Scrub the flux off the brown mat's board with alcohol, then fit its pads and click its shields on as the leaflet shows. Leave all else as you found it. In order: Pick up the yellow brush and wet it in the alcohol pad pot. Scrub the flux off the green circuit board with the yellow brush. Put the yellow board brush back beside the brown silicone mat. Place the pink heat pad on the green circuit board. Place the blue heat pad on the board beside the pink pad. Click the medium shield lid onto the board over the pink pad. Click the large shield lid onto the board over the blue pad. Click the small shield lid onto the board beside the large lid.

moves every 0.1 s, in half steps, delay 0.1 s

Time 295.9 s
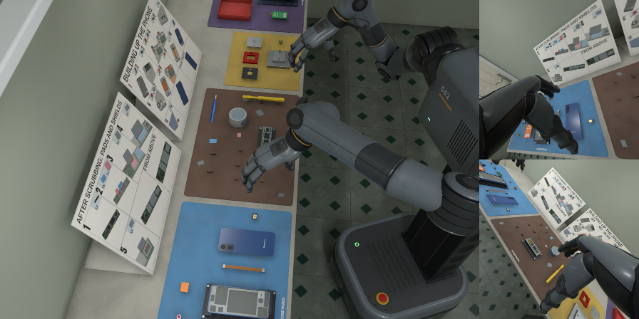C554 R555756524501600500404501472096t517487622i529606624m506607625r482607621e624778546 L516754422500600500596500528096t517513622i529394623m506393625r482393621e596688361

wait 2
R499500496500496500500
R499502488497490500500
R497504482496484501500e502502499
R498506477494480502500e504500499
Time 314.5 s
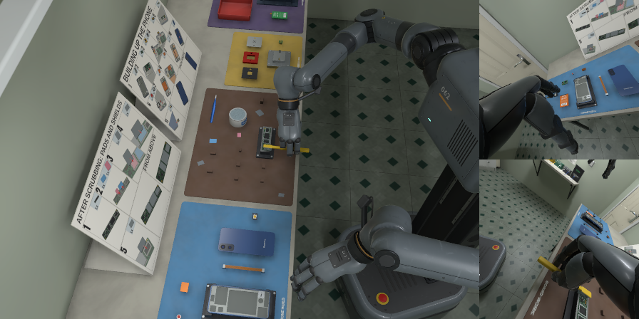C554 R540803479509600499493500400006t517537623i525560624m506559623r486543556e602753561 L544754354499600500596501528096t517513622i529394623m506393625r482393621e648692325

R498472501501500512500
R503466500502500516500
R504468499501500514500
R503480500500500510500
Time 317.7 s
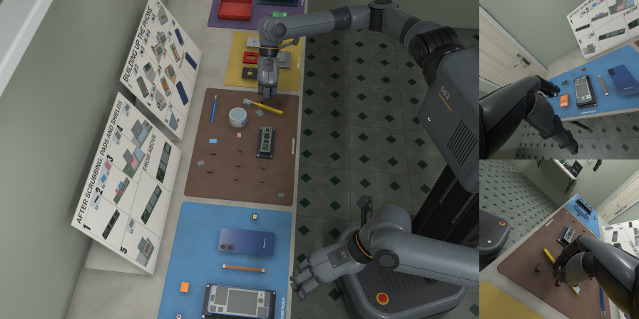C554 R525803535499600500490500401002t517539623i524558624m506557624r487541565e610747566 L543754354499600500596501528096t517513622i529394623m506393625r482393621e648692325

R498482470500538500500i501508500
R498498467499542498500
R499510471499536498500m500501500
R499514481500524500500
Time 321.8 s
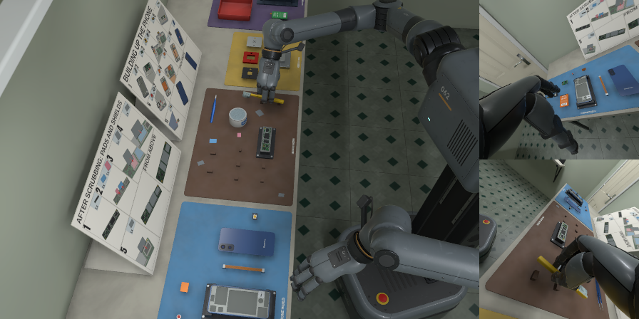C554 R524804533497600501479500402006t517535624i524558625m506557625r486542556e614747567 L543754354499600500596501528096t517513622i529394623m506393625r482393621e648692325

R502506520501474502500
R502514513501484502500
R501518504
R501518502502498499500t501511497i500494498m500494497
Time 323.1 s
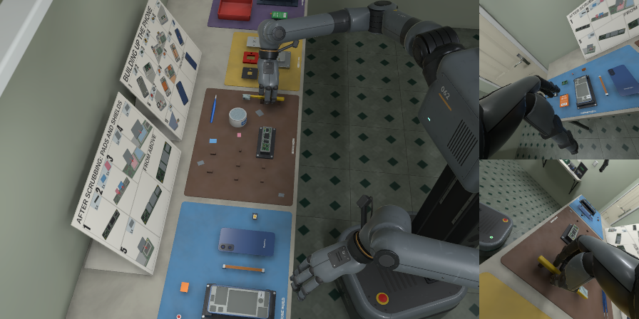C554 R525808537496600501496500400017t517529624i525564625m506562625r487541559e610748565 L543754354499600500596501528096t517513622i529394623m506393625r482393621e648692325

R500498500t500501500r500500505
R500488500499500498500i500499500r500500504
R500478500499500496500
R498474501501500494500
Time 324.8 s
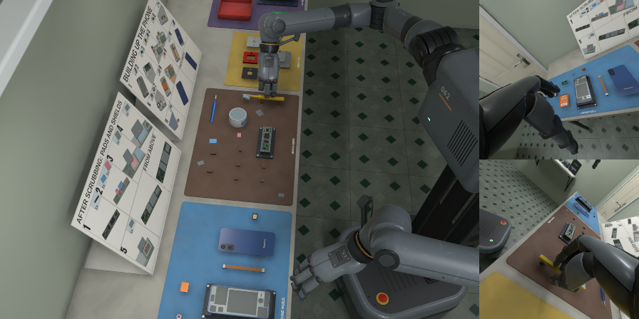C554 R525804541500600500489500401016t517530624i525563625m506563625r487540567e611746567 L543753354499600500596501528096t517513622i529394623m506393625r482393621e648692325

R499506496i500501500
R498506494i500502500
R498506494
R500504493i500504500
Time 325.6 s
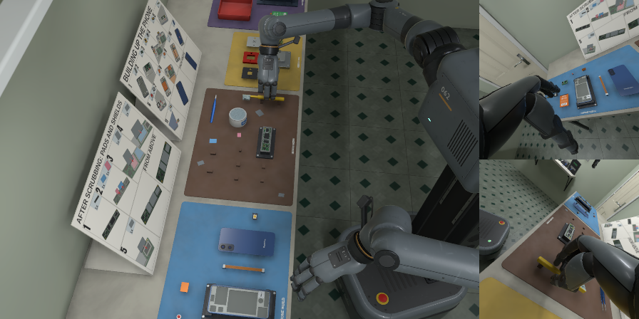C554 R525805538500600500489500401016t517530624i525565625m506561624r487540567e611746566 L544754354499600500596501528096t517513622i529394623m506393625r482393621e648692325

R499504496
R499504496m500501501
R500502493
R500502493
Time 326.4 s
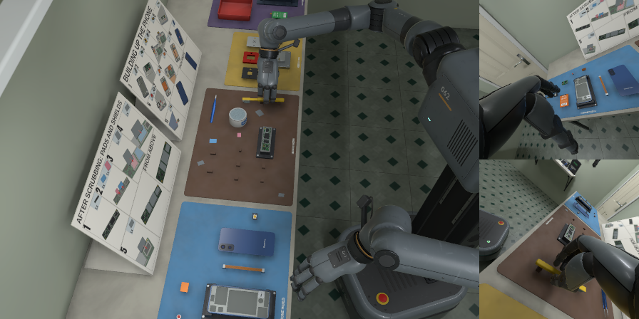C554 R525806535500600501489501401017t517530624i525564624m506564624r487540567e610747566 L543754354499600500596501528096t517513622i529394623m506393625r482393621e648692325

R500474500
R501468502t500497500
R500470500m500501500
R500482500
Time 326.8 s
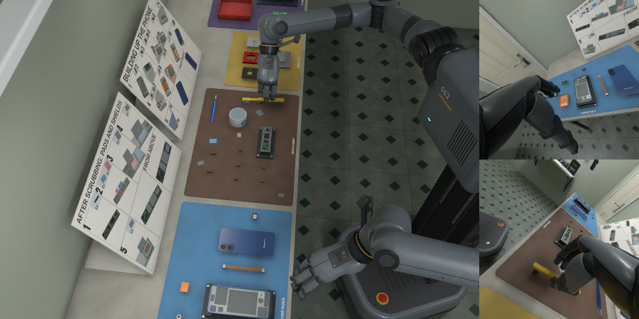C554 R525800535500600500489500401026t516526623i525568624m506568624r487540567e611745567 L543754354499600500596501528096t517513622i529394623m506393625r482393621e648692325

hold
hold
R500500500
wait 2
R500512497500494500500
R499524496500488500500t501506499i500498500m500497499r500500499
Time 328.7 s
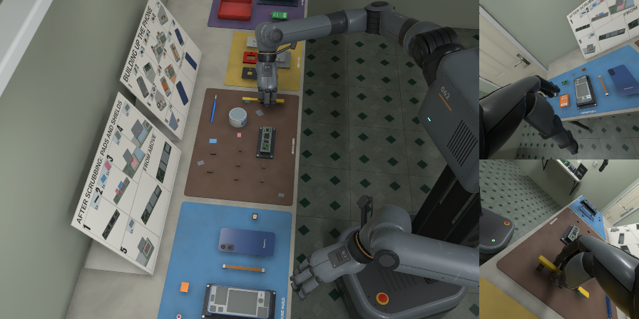C554 R524808534500600500496500400011t517534624i525561625m506561625r487540567e608748565 L543754354499600500596501528096t517513622i529394623m506393625r482393621e648692325

Rt501506498i500496499m500498499
Rt502517493i499491496m500494496r500500498
Rt503527489i499486495m500490494r500500497
Rt504528488i499485494m500488494r500500497
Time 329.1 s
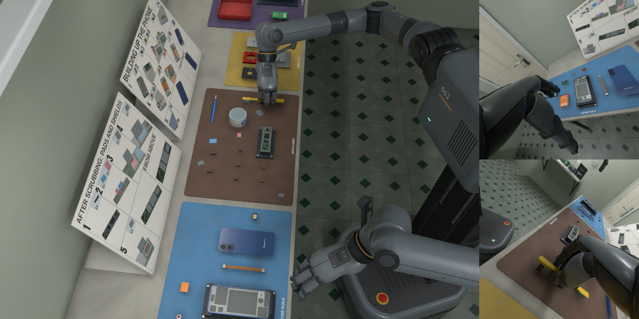C554 R524808534500600500496500400008t517535624i525559625m506559624r487540566e608748565 L543754354499600500596501528096t517513622i529394623m506393625r482393621e648692325

R500492500t504527488r500500497
R500486500r500500497
R500488500r500500497
Rm500487494r500500497
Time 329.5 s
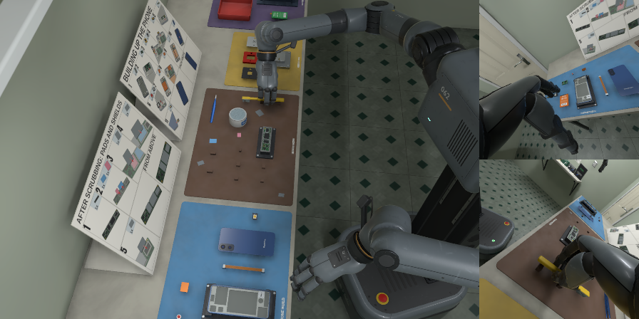C554 R524807535500600500496500400006t516537623i525559625m506559624r487541562e608748565 L543754354499600500596501528096t517513622i529394623m506393625r482393621e648692325

hold
Rr500501497
hold
hold
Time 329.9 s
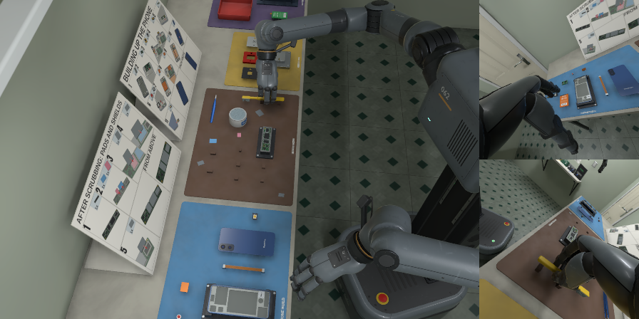C554 R524806535500600500496500400006t516537623i525559625m506559624r487541558e608748565 L543754354499600500596501528096t517513622i529394623m506393625r482393621e648692325

R503502508500506503500r500501499
R503504515501512504500
R503510510501510504500
R501512504
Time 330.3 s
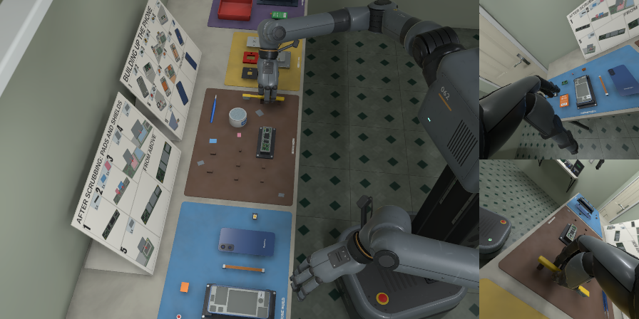C554 R525807537498600501491501400006t516537623i525559625m506559624r487542557e610748566 L543754354499600500596501528096t517513622i529394623m506393625r482393621e648692325

R500508500
R499504498
hold
hold
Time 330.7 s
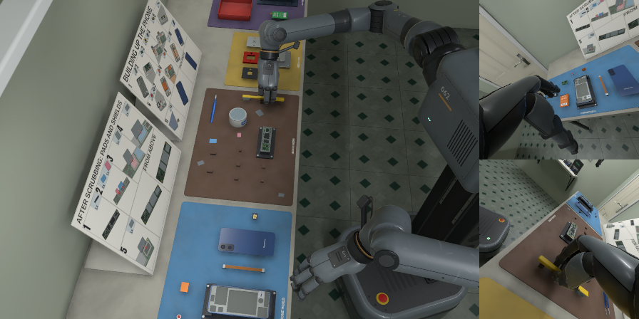C554 R525808537497600501490501400006t516537623i525559625m506559624r486542557e611748566 L543754354499600500596501528096t517513622i529394623m506393625r482393621e648692325

Rt502514495i499492497m500493497
Rt501500500i500499500m500499500
Rt500499500i500501500m500501500
Rt500499500i500502500m500502500
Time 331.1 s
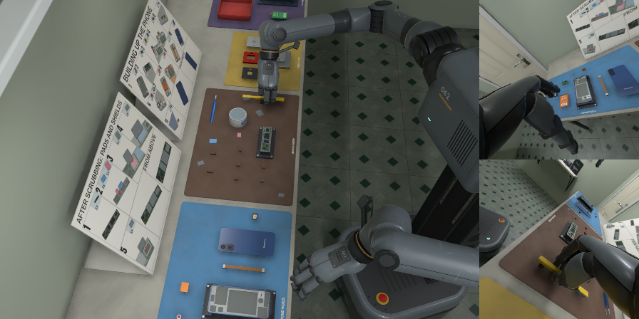C554 R525808537497600501490501400009t517534624i525560625m506559625r486542557e611748566 L543754354499600500596501528096t517513622i529394623m506393625r482393621e648692325

Rt500499500i500503500m500503500
Rt500499500i500503500m500503500
Rt500494500i500505500m500505500r500499504
Rt500495500i500503500m500503500r500499505
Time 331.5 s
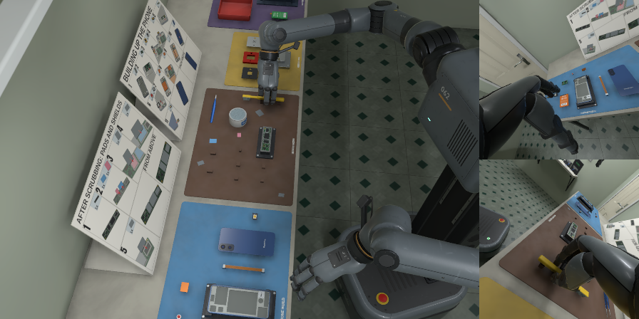C554 R525809537498600501490501400014t516533624i525563625m506563625r487542557e611748566 L543754354499600500596501528096t517513622i529394623m506393625r482393621e648692325

Rr500499505
Rr500499505
R500488500r500499505
R500468500
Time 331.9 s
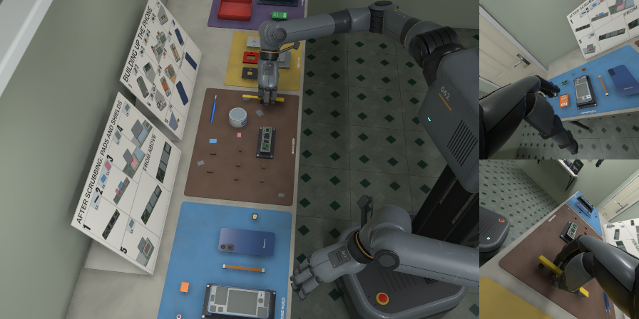C554 R525808537498600501490501400020t516529624i525565625m506565625r487540564e611748566 L543754354499600500596501528096t517513622i529394623m506393625r482393621e648692325

R500452500e503472510
R501448502e503472510
R502460499
hold
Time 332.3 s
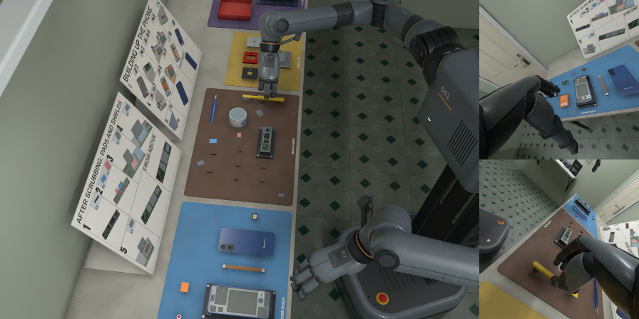C554 R525799537497600501490501400020t516528624i525565625m506565625r487540566e611744567 L543754354499600500596501528096t517513622i529394623m506393625r482393621e648692325

hold
hold
hold
Rt500498500i500502500
R500498500t500490502i501512502m500492494
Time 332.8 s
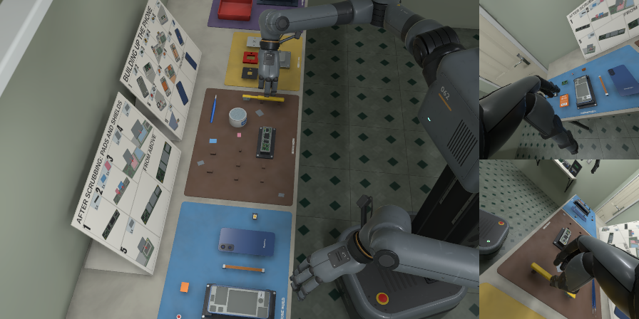C554 R525798536497600501490501400020t516528624i525565625m506565625r487540566e611743568 L543754354499600500596501528096t517513622i529394623m506393625r482393621e648692325

Rt500476502i502525502m500482478
Rt501466499i503530500m500480463
Rt501470497i503526497m500489465
Rm500496477
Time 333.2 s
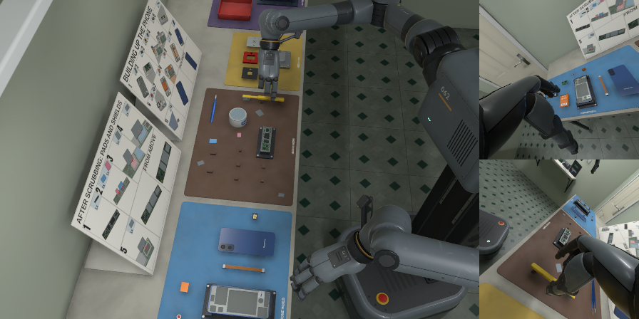C554 R525797536497600501490501400046t517506626i527590627m506547601r487540566e611743568 L543754354499600500596501528096t517513622i529394623m506393625r482393621e648692325

Rt500492498
Ri500503499m500500495
Rm500501496
R493500490500490500500t500505502i500494501
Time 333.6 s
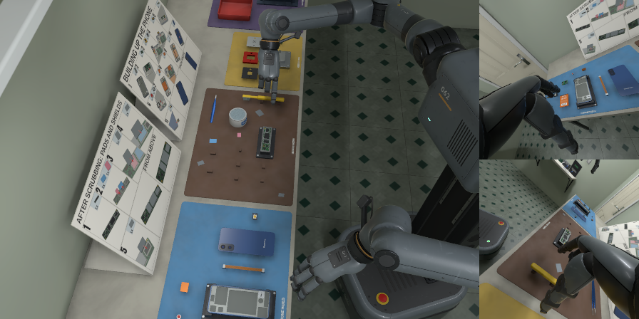C554 R525797536497600501490501400070t517487622i529604624m506543577r487540566e611743568 L543754354499600500596501528096t517513622i529394623m506393625r482393621e648692325

R479502471500468500500t500511502i499488501
R465500454502450499500t500511501i499489500
R459500446502444499500t500511499i499489495
R457500444502442499500t500510494i499488488
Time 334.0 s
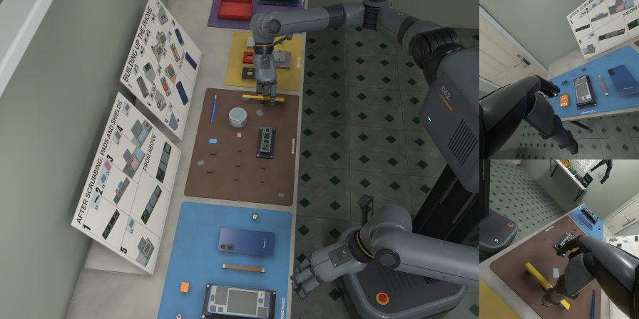C554 R521798531498600500512501401055t517497624i528593625m506544575r487540566e602745564 L544753355499600500596501528096t517513622i529394623m506393625r482393621e648692325

R459500443502440499500t500512487i499487485
R459498443503440500500t500512486i499490490
R459498443503440500500t500510490i499490496e416492428
R459500443503440500500t500510496i499491499e417470429
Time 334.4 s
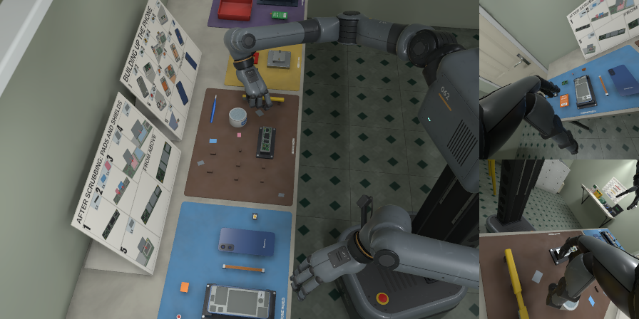C554 R512798519498600500554501416031t517513612i527576610m506544575r487540566e582748550 L543754354499600500596501528096t517513622i529394623m506393625r482393621e648692325

R459500443503440500500t500509498i499489499e423458427
R459498446503440500500t500511499i500494499e429458418
R459498446501440502500i500496500e435458409
R463508452501448502500t500498500i500497499e448470407
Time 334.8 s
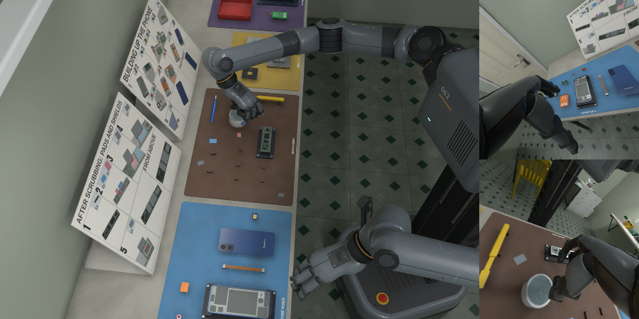C554 R503799506498600500586501449013t517525608i526565609m506544575r487540566e564740534 L543754354499600500596501528096t517513622i529394623m506393625r482393621e648692325

R472526464503460500500i500499500e466492411
R484540477503476500500t500501500e483508431
R493546490501490502500t500503500
R497538500t500504500
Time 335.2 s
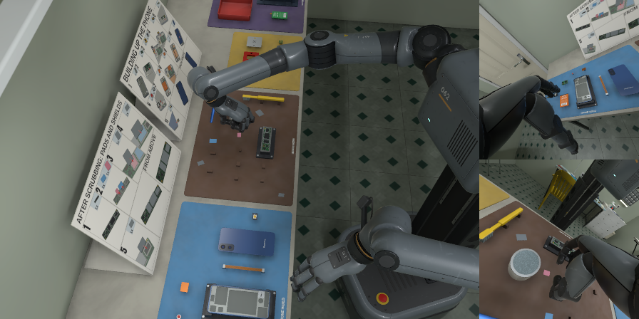C554 R497804498499600500597501477012t517525608i525563609m506544575r487540566e556737515 L543754354499600500596501528096t517513622i529394623m506393625r482393621e648692325

R500524503t500503499i500496499
R500510500t501508497i500491496m500500497r500500497
R500506500t500500499i500499500m500500501r500500501
R500506500t499499501i500504502m500500501r500500501
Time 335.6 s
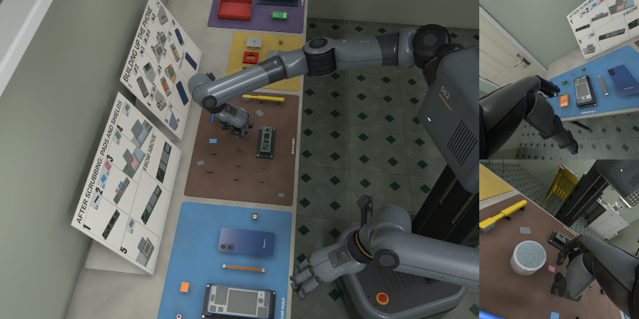C554 R496810498498600500598502478004t518531607i525559607m506544574r487540566e556739511 L543754354499600500596501528096t517513622i529394623m506393625r482393621e648692325

hold
Rt500499501
hold
hold
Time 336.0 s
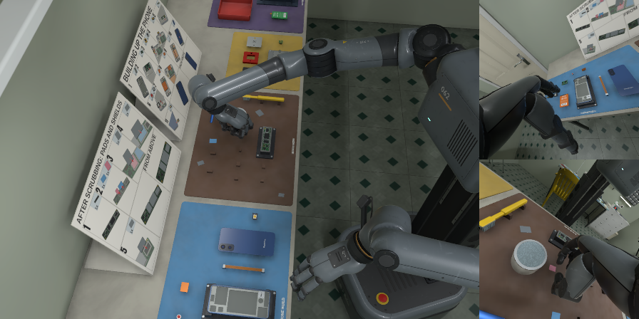C554 R496811498498600500598502478007t517530608i525562609m506544575r487540567e556740510 L543754354499600500596501528096t517513622i529394623m506393625r482393621e648692325

R510512500500496500500
R517526500500494500500
R514530502
R505522504
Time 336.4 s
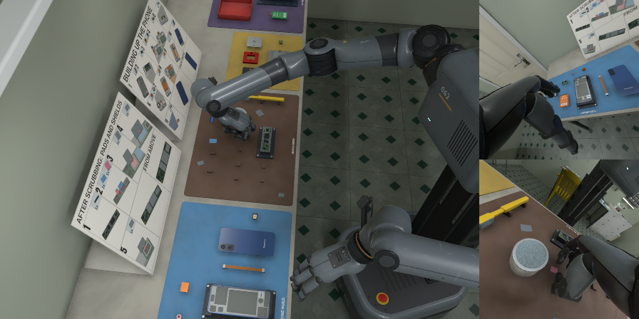C554 R498814498498600500598502481007t517530608i525562609m506544575r487540567e557741513 L543754354499600500596501528096t517513622i529394623m506393625r482393621e648692325

R501514502
hold
hold
R500500500498498501500
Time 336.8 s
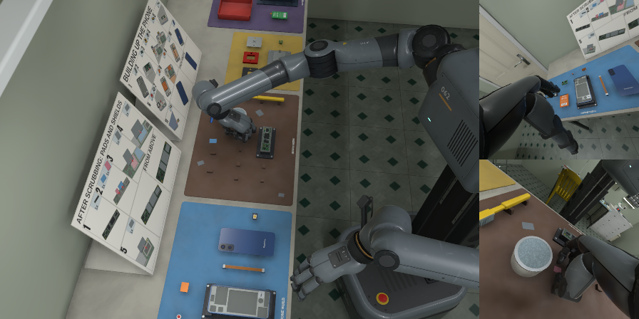C554 R499816498498600500598502480007t517530608i525562609m506544575r487540567e557743512 L544754354499600500596501528096t517513622i529394623m506393625r482393621e648692325

hold
R500500500500500500500i500501500
hold
hold
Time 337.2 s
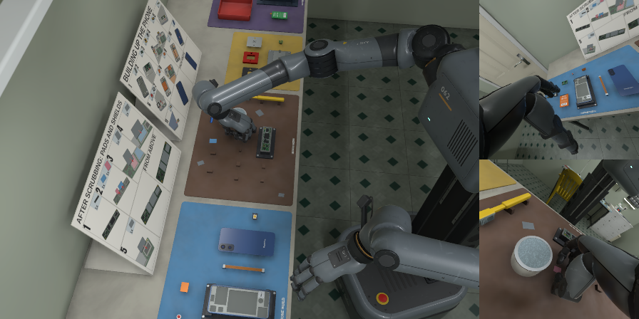C554 R499816498498600499598502481007t517529607i525563609m506544575r487540567e557743513 L543754354499600500596501528096t517513622i529394623m506393625r482393621e648692325

R500502500
R500504500
hold
R500504500
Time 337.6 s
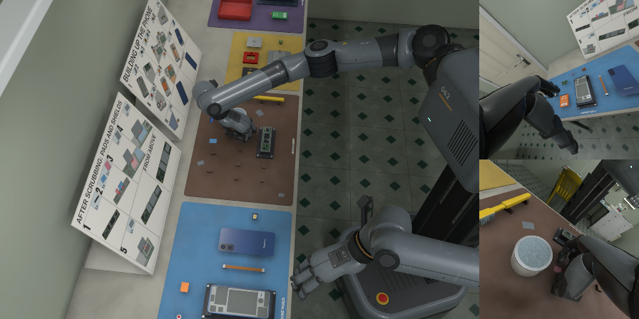C554 R499817498498600499598502481007t517529608i525563608m506544575r487540567e557743512 L544754354499600500596501528096t517513622i529394623m506393625r482393621e648692325

hold
Ri500501501
hold
Ri500501502
hold
R500502500
Rt500503500i500498501
Rt500505500i500495500
hold
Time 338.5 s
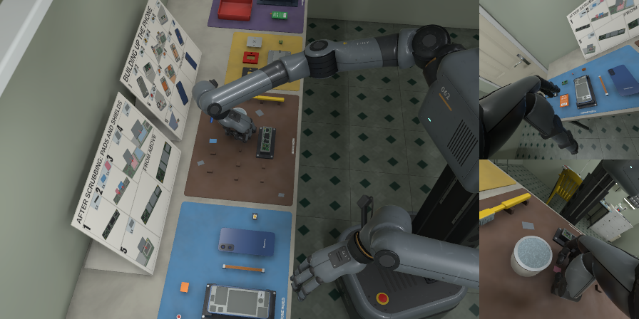C554 R499816498498600499598502481006t517531607i525562609m506544575r487540567e557743512 L544754354499600500596501528096t517513622i529394623m506393625r482393621e648692325

Rt500503500i500495500
Rt500502500i500495500
Rt500502500i500495500
Rt500499500i500499500
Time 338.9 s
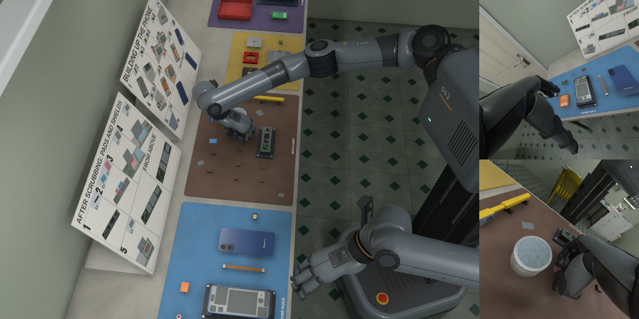C554 R499816498498600499598502481000t517534608i525557609m506544575r487540567e557743513 L544754354499600500596501528096t517513622i529394623m506393625r482393621e648692325

Rt500501498i500498498m500500499r500500499
Rt501503498i500497498m500500497r500500497
Rt501504498i500496498
R500500500m500500497r500500497
R500494500m500500497r500500497
